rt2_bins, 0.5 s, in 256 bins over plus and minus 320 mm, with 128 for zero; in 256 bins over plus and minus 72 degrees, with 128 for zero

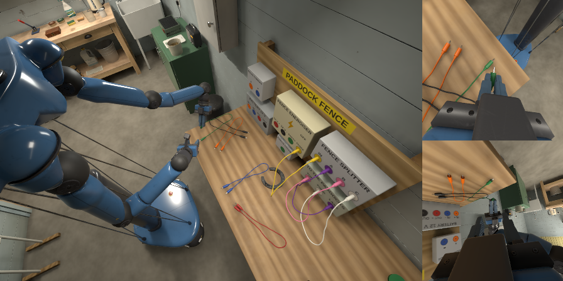R 434 5 184, 41 71 -57, -86 50 0, 42. L 538 177 80, -43 -45 -78, -71 71 -2, 11. Base. Camera 410 -593 1024, 11 55 -83, 90 -41 -15

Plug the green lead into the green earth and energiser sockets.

0 128 128 128 128 128 128 141 142 132 150 104 151 192 254 128 128 128
